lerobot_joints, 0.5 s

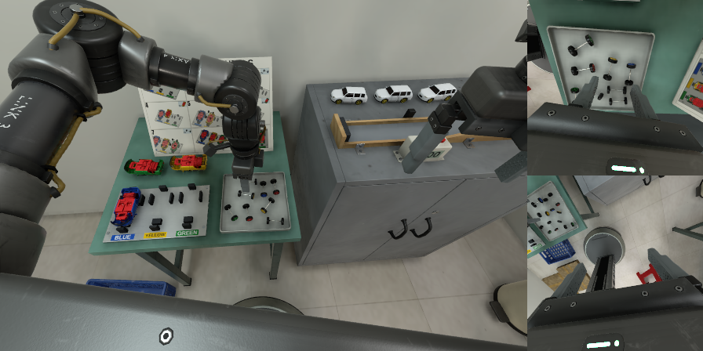R joints 153 35 -113 137 -62 46 -167, 332 -222 383, 0 0 -100, 0 -100 0, 110. L joints 97 13 -111 103 -70 2 89, 484 98 84, 0 0 -100, 100 0 0, 58. Torso joints 710. Camera 122 8 616, 58 7 -81, 12 -99 0
{"right_j1.pos": 153.1, "right_j2.pos": 35.5, "right_j3.pos": -112.6, "right_j4.pos": 137.3, "right_j5.pos": -62.0, "right_j6.pos": 45.7, "right_j7.pos": -166.7, "right_grip.pos": 100, "left_j1.pos": 96.8, "left_j2.pos": 12.6, "left_j3.pos": -110.9, "left_j4.pos": 102.5, "left_j5.pos": -69.8, "left_j6.pos": 2.5, "left_j7.pos": 89.0, "left_grip.pos": 53, "t1.pos": 710.5}

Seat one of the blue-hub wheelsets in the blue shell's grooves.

{"right_j1.pos": 153.0, "right_j2.pos": 35.4, "right_j3.pos": -112.6, "right_j4.pos": 137.3, "right_j5.pos": -62.0, "right_j6.pos": 45.7, "right_j7.pos": -166.7, "right_grip.pos": 100, "left_j1.pos": 92.3, "left_j2.pos": 6.1, "left_j3.pos": -110.5, "left_j4.pos": 92.7, "left_j5.pos": -69.6, "left_j6.pos": 1.3, "left_j7.pos": 96.3, "left_grip.pos": 53, "t1.pos": 710.5}
